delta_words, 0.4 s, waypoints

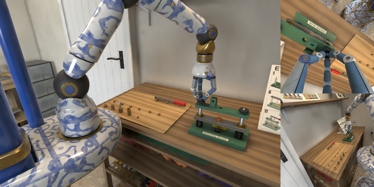R 244 293 653, 1 100 0, -80 0 59, 11, tips 0 -14 147, 12 7 147, -11 7 146. Base. Camera 464, -2 38 93, 100 6 0

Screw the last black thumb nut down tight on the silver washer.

R down 10 cw 1 open 1t500500500i500500500m500500500 B500500500
